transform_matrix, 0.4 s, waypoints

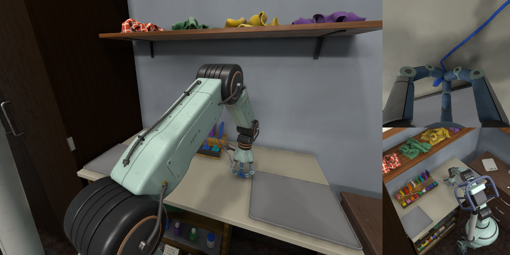R 571 -151 9, -1 0 -100, 63 -78 -1, 3, tips 0 -14 132, 3 3 131, -9 6 131. Base. Camera -150 -185 551, 85 35 -40, 38 -93 0
matrix: 0.779 0.627 -0.010 0.571 0.627 -0.779 -0.001 -0.151 -0.009 -0.006 -1.000 0.009; gripper: 0.003; thumb: 0.000 -0.014 0.132; index: 0.003 0.003 0.131; middle: -0.009 0.006 0.131
base: 0.000 0.000 0.000

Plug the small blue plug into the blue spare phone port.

matrix: 0.779 0.627 -0.011 0.571 0.627 -0.779 -0.001 -0.151 -0.009 -0.006 -1.000 0.041; gripper: 0.000; thumb: 0.000 -0.008 0.129; index: -0.004 -0.002 0.126; middle: -0.003 0.002 0.127
